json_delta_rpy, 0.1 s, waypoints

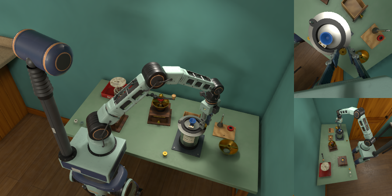R 380 -478 213, 0 1 -100, 85 -52 -1, 34. Base. Camera -604 -461 1274, 69 24 -68, 33 -94 1

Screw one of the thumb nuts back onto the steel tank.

{"arm": {"position": {"x": -0.3, "y": -0.8, "z": 0.6}, "rotation": {"roll": 0.0, "pitch": 0.0, "yaw": 27.0}}, "base": {"forward": 0.0, "left": -0.7, "turn_left": 0.0}}
